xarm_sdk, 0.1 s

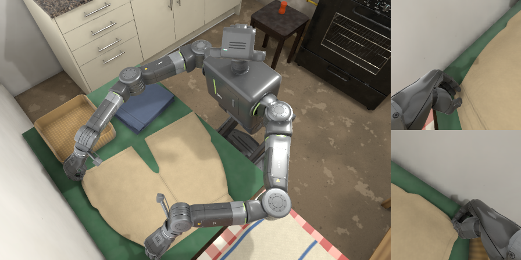R 762 -163 824, 0 0 -100, 100 -2 0, 0, tips 14 52 120, 19 57 125, 3 57 125, -12 52 122, -28 54 109. L 673 256 819, 1 0 -100, -100 7 -1, 13, tips 14 -33 124, 23 -61 127, 3 -60 126, -13 -60 122, -28 -61 109. Base. Camera 667 475 1871, -34 -41 -85, -77 64 0
right.set_servo_cartesian([762.3, -163.1, 823.6, 180.0, 0.0, 88.9])
right.set_gripper_position(0)
right.move_thumb(13.8, 51.5, 119.5)
right.move_index(19.2, 56.6, 124.6)
right.move_middle(3.3, 57.4, 125.2)
right.move_ring(-12.3, 52.0, 121.9)
right.move_little(-27.6, 53.8, 109.2)
left.set_servo_cartesian([672.8, 255.9, 818.9, -179.6, -0.1, -93.8])
left.set_gripper_position(116)
left.move_thumb(14.1, -32.6, 123.8)
left.move_index(22.5, -61.2, 126.6)
left.move_middle(2.6, -60.3, 125.7)
left.move_ring(-12.5, -59.8, 121.5)
left.move_little(-27.8, -61.5, 109.3)
base.move(0.0, 0.0, 0.0)

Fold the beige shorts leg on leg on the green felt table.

right.set_servo_cartesian([762.2, -163.2, 823.7, 180.0, 0.0, 88.9])
right.move_thumb(19.1, 72.3, 107.4)
right.move_index(19.5, 39.5, 117.1)
right.move_middle(4.7, 47.5, 120.8)
right.move_ring(-12.3, 51.9, 121.9)
right.move_little(-27.5, 54.3, 109.2)
left.set_servo_cartesian([683.8, 258.8, 817.6, -180.8, 0.2, -93.8])
left.set_gripper_position(202)
left.move_thumb(14.6, -27.9, 123.7)
left.move_index(21.9, -64.9, 126.1)
left.move_middle(3.2, -64.3, 125.7)
left.move_ring(-12.5, -65.2, 121.5)
left.move_little(-27.8, -67.3, 109.3)
base.move(-0.1, -0.2, 0.0)
